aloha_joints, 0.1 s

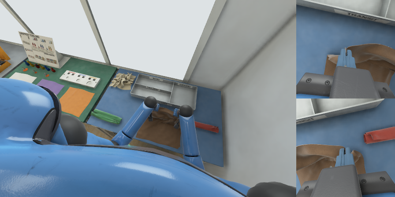R joints -20 -3 108 -6 -89 19, 460 -103 121, 30 0 -96, 0 -100 0, 3. L joints -21 -3 109 -6 -89 21, 458 95 122, 30 -1 -95, 1 -100 1, 3. Torso joints 806. Base. Camera 94 20 896, 49 15 -86, 29 -96 0
[-0.367, -0.053, 1.895, -0.101, -1.554, 0.364, 0.03, -0.346, -0.052, 1.892, -0.102, -1.556, 0.333, 0.03, 0.806, 0.000, 0.000, 0.000]

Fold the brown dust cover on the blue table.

[-0.373, -0.065, 1.912, -0.107, -1.553, 0.369, 0.00, -0.351, -0.062, 1.909, -0.107, -1.556, 0.337, 0.01, 0.806, 0.000, 0.000, 0.000]
